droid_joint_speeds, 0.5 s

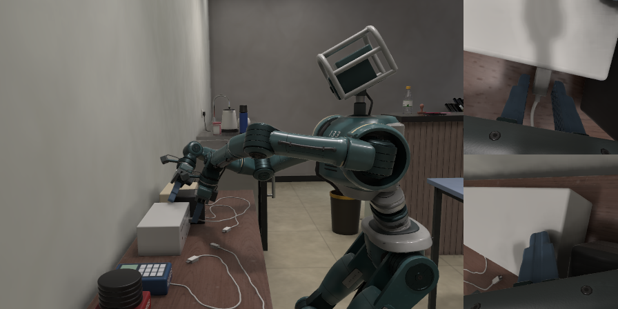R joints 62 18 -37 62 71 -76 7, 655 -86 911, 31 62 -72, 39 -78 -50, 0. L joints 100 -4 -117 66 -89 62 -107, 569 -56 849, 35 0 -94, 2 -100 1, 27. Torso joints 320. Base. Camera 404 1290 1269, 3 -99 -15, -100 -2 -2

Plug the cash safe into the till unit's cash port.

[0.05, 0.01, 0.01, 0.04, 0.00, -0.06, 0.06, 1.00, 0.09, 0.04, 0.03, 0.12, 0.02, 0.06, 0.05, 0.75, 0.001, 0.000, 0.000, 0.000]
